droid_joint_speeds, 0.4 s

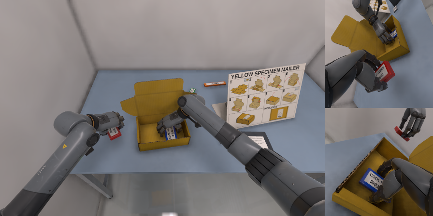R joints 35 20 -39 70 72 -71 -70, 545 -38 799, -1 1 -100, -15 99 1, 73, tips 17 0 124, 27 89 125, 6 90 125, -16 90 121. L joints -7 36 -17 125 32 -60 -30, 493 218 914, 29 18 -94, -58 81 -3, 45, tips 17 -13 124, 26 -74 125, 6 -75 124, -15 -71 121. Torso joints 743. Base. Head 0 50. Camera 127 0 1494, 64 0 -77, 0 -100 0

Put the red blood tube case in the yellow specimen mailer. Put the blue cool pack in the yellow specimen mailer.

[-0.02, 0.17, 0.10, 0.48, 0.00, -0.22, 0.33, 0.31, 0.001, 0.008, 0.000, 0.000, -0.006, 0.000, 0.000, -0.006, 0.000, 0.000, 0.000, 0.000, 0.00, 0.00, 0.00, 0.00, 0.00, 0.00, 0.00, 0.68, 0.000, 0.000, 0.000, 0.000, 0.000, 0.000, 0.000, 0.000, 0.000, 0.000, 0.000, 0.000, 0.000, 0.000, 0.000, 0.000, 0.00, 0.00]
